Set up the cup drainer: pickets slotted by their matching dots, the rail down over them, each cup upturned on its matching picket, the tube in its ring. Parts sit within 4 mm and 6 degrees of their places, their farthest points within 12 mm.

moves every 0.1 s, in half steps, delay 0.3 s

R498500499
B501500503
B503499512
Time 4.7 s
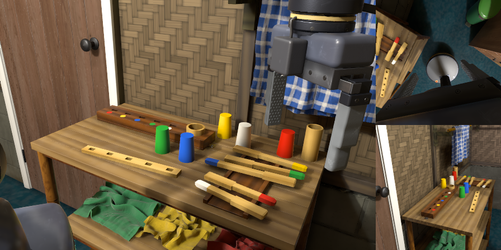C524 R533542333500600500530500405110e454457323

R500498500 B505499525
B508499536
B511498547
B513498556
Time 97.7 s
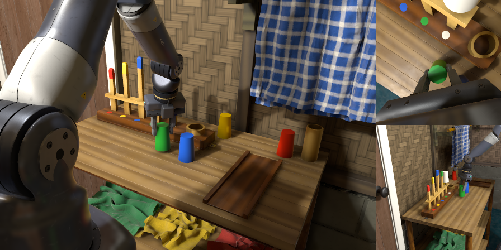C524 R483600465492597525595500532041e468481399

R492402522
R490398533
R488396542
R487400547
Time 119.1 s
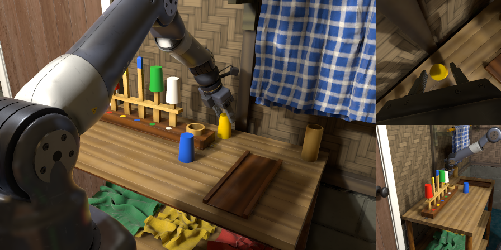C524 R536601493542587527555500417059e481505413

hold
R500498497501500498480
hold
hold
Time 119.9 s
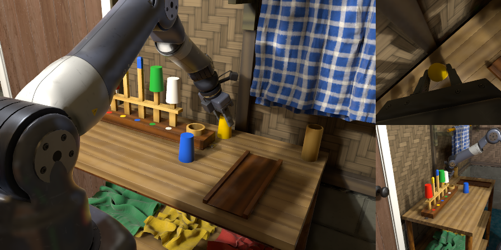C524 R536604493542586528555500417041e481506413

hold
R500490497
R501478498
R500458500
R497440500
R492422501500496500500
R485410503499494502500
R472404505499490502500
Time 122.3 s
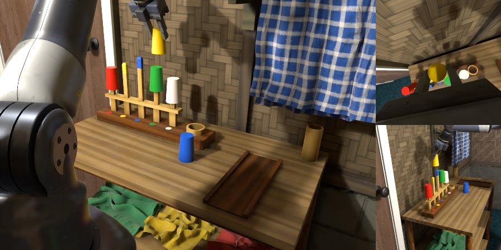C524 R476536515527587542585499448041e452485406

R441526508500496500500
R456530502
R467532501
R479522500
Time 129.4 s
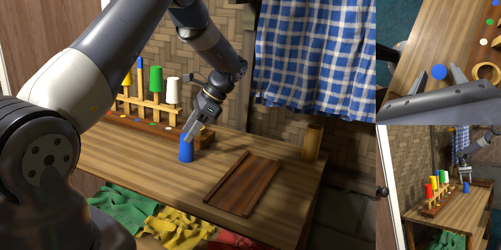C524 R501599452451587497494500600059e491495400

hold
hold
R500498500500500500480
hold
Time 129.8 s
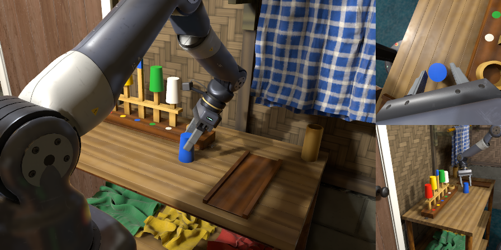C524 R501604452450587497494500600059e492498402

hold
hold
hold
R500498497
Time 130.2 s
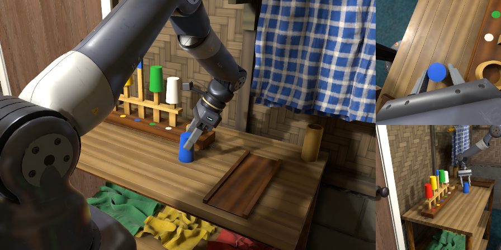C524 R501604452450587497494500600050e492498402

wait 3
R498490499
R498478499
R499458502500502500500
R496440505500504500500
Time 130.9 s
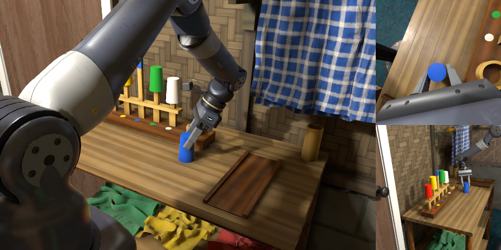C524 R501604452450587497494500600041e492498402

R487426515500510500500
R478418529500516500500
R472408542500528500500
R467404548502538501500
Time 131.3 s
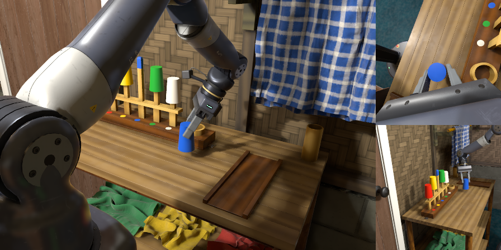C524 R500594453451587498497500600041e490494400

R462404554502540501500
R461404559500542500500
R457406563500544500500
R456410565502544501500
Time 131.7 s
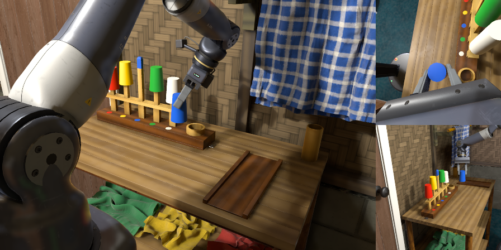C524 R494574463451587510520499598041e483484395

R456416568502544501500
R454420571500544500500
R451424574500544500500
R451434574502542501500
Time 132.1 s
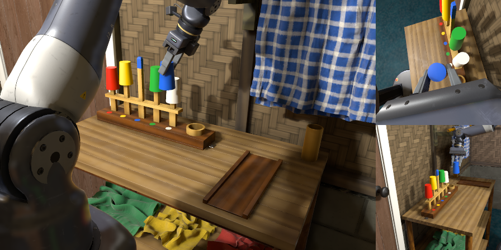C524 R485554478457587526550499586041e474477392

R452448572502536501500
R453462568500530500500
R458478559500520500500
R462490552502512501500
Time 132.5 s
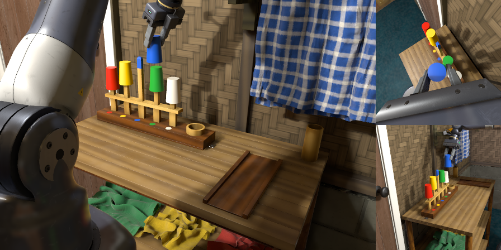C524 R474539495467587538575499566041e467476393

R468502544502508501500
R474510533
R482512521
R490508512
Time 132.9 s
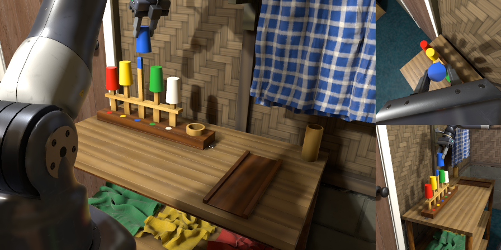C524 R465535508473587542583500555041e462481401

hold
R498498499
hold
hold
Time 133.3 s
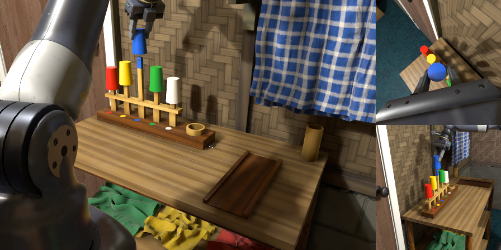C524 R462538513473587542584500555041e460486405

hold
hold
R504498495
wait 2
R501496496
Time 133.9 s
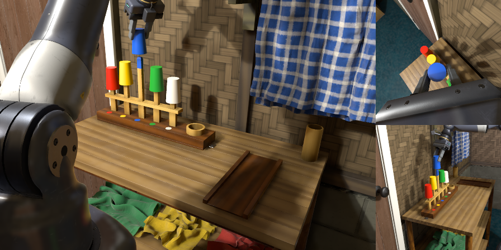C524 R462537513473587542584500555041e460486406

hold
hold
R500510497
R500524497499500502500
R501536496
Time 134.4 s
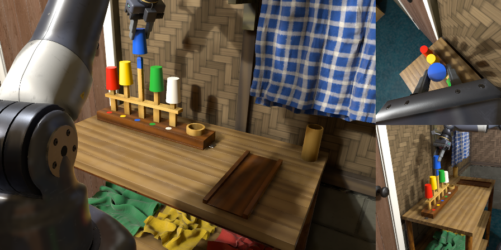C524 R462537513473587542584499555041e460486405

R501544496
R500552497
R500558497
R501552496
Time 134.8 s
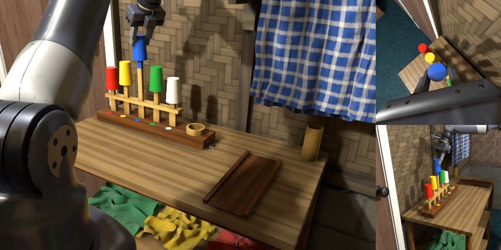C524 R462544513472587541584501555041e461486406

R501542496
R500526497
R500516497
R501506496
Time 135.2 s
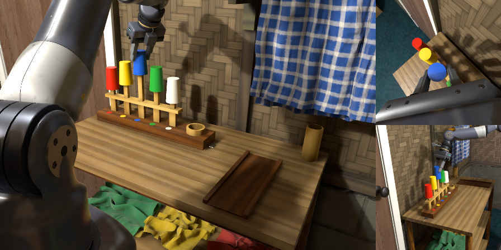C524 R462556513473587541584500555041e461488407

hold
hold
hold
R500498497500500500518
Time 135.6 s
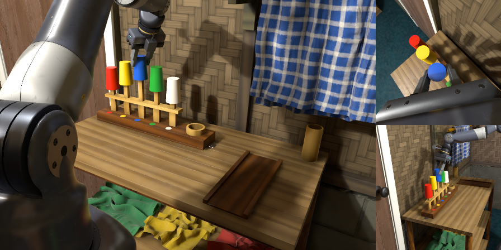C524 R462559513473587542584500555041e461488408

hold
hold
R501498498
hold
hold
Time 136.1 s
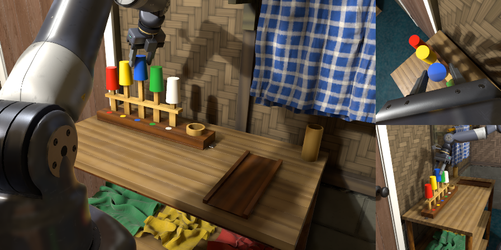C524 R462559513473587541584500555053e461489408

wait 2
R502488494
R504476493
R506458487
R513446482500500500503
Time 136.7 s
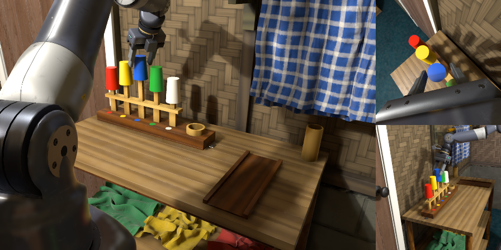C524 R462559513473587541584500555059e461489408

R531452469500504503500
R553472453501506511500
R570494439499512526500
R576510431501522540500
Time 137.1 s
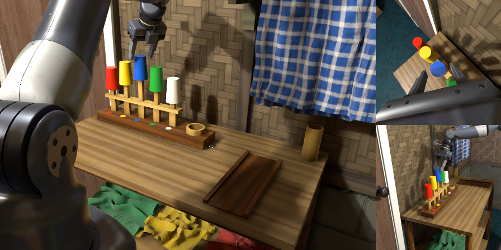C524 R464552511473587542584500555060e461485405

R572520433500530555500
R570524436499536567500
R567528439499540572500
R560526444499540572500
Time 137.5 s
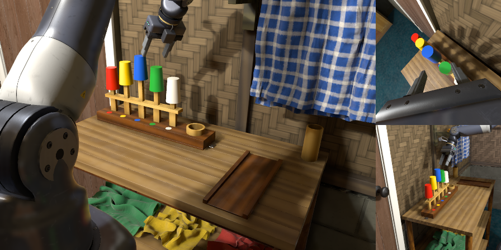C524 R477550498462581545588516546062e469479396

R559526448499540572500
R561528449500538571500
R561530449502538572500
R564530449501540574500
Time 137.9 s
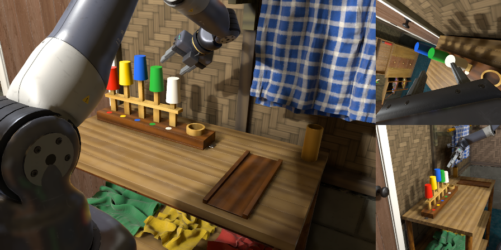C524 R491556485441554560577561520062e484481391

R565532450499540572500
R568534450500540571500
R570536451500540571500
R571536453500538571500
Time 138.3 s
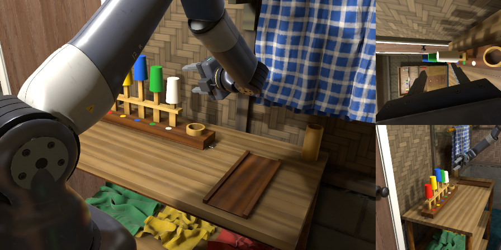C524 R505563474442520579536593503062e498489388

R574538452499538572500
R578538454499540572500
R581538453499540572500
R583540457499540570500
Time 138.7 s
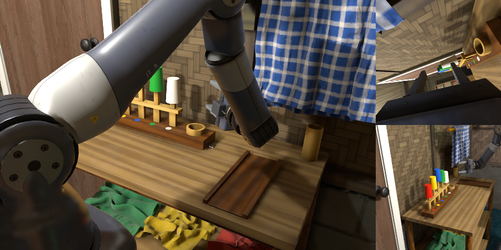C524 R520571464465494593483598500062e510500386

R587538458500540571500
R589538463500540571500
R595538465499542572500
R600536469499540572500
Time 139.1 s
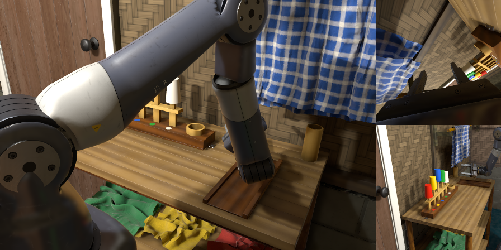C524 R538580453502485599435575513062e517508383

R603530477498536564500
R604526485499530554500
R595518496498522540500
R583512504498516527500
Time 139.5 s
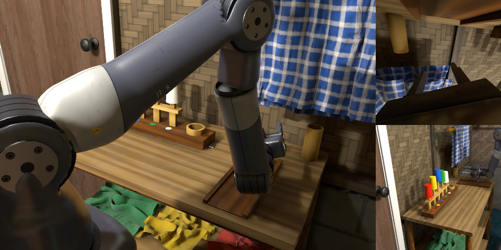C524 R559588445538495592413532537062e519510381

R571508512498510514500
R557506516498504506500
R538500514
R522498508
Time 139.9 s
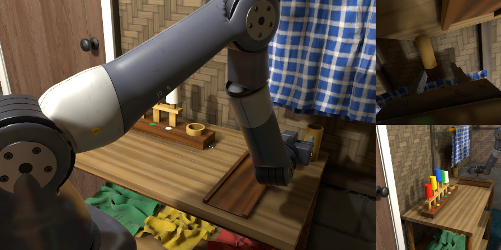C524 R580593444553510584415503553062e520510379

R510498503
R502498501
hold
hold
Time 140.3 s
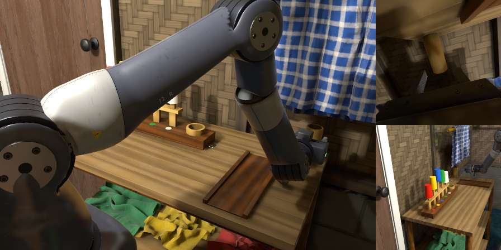C524 R589595446554512583416501555062e522513379

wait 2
R497498500
hold
R497498500
hold
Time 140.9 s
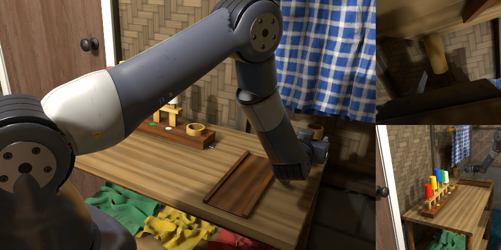C524 R590595447554512583416502555062e522514379

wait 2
R507498511502500501500
R516500524
R520502532
R519504534
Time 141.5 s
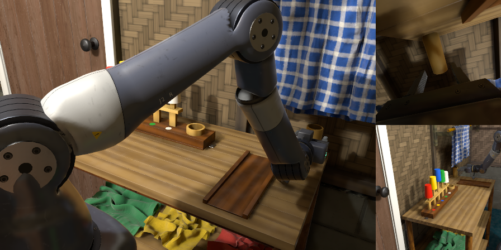C524 R589595447554512583416502555062e522514380

R515502529
R511500517
R506498508
hold
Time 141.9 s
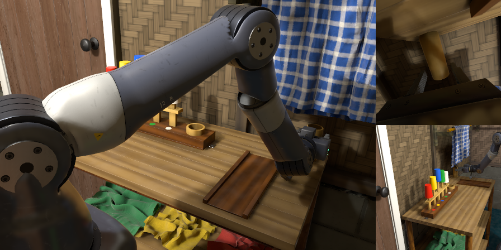C524 R594596454554512583416501555062e522518382

hold
R497498497500500500477
hold
hold
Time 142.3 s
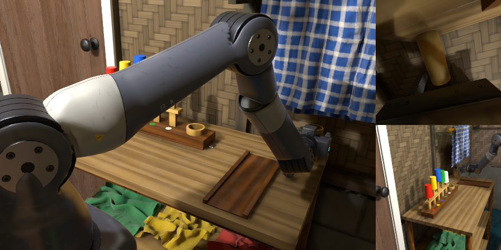C524 R596596456554512583416501555062e522520384

hold
hold
hold
hold
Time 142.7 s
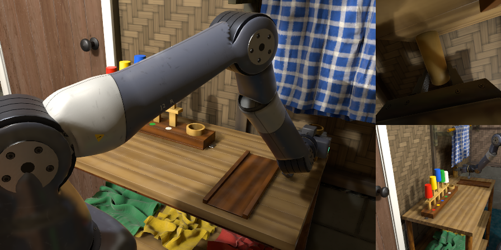C524 R595596456554512583416501555045e522519384

hold
R495494490
R490490481
R481484466501500498500
R472484450501498498500
R466484432500494500500
R458486423500488500500
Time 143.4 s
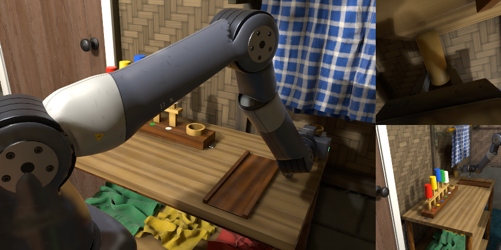C524 R595595454554512583416501555044e522518383

R439482423500480500500
R420476433500474500500
R401468459500468500500
R389466493501466498500
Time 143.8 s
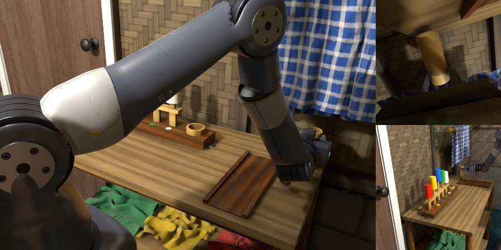C524 R587592441551512585414501551044e522510375

R384466526501466498500
R389468551500466500500
R395470566500466500500
R403474572500466500500
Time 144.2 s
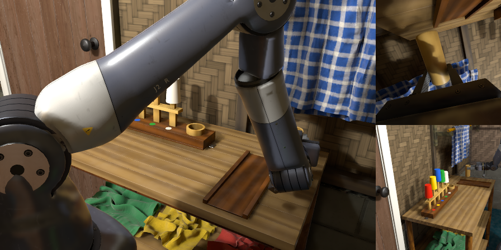C524 R567586432532512594405501532044e521500367

R406478578500466500500
R409482580500468500500
R413484581500468500500
R418488582500468500500
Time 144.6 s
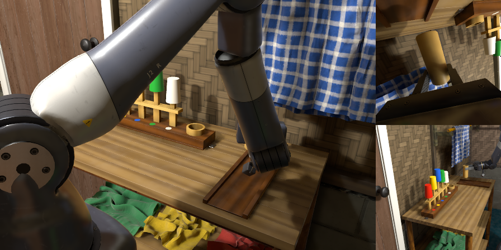C524 R544580446508512599400501508044e513494374

R427492574502474501500
R435496565502480501500
R444498557501486498500
R453502549501492498500
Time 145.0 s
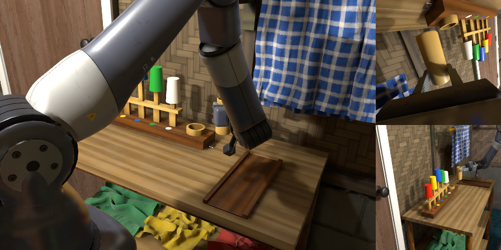C524 R526577464484512598401501483044e506494385

R458506541500496500500
R467510533
R479510522
R488508511
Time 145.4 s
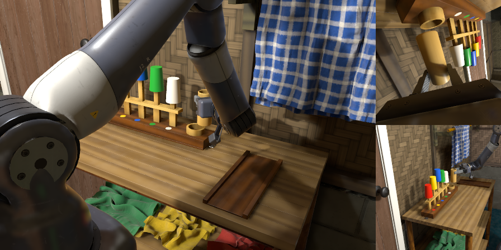C524 R513577478472511595404501472044e501496393

R496504502
hold
hold
hold
